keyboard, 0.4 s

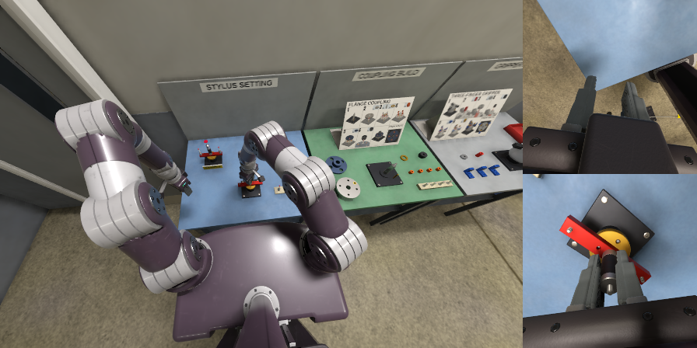R -60 824 439, 0 100 0, -57 0 -82, 19. L -340 710 329, 0 100 1, 88 0 -47, 34. Base. Camera 1791, 0 86 50, 100 0 0

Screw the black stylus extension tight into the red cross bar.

R> w1 e46 x19
